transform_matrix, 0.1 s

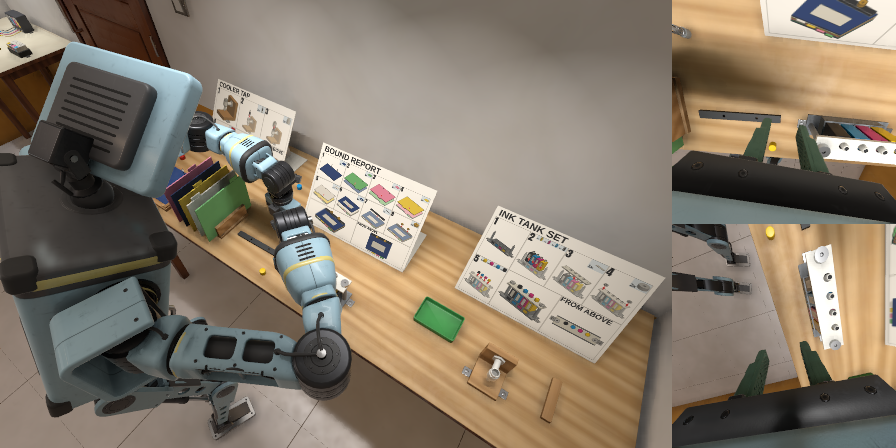R 404 -192 220, 0 -1 -100, 96 28 0, 44. L 487 39 141, 0 -1 -100, 23 -97 1, 35. Base. Camera 203 -657 1037, 36 52 -77, 82 -57 -1
right matrix: -0.282 0.960 -0.002 0.404 0.960 0.282 -0.006 -0.192 -0.005 -0.004 -1.000 0.220; gripper: 0.044
left matrix: 0.972 0.234 -0.002 0.487 0.234 -0.972 -0.007 0.039 -0.003 0.006 -1.000 0.141; gripper: 0.035
base: 0.000 0.000 0.000

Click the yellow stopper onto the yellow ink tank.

right matrix: -0.357 0.934 0.000 0.395 0.934 0.357 -0.002 -0.145 -0.002 -0.001 -1.000 0.183
left matrix: 0.924 0.382 0.000 0.503 0.382 -0.924 -0.008 0.097 -0.003 0.007 -1.000 0.144
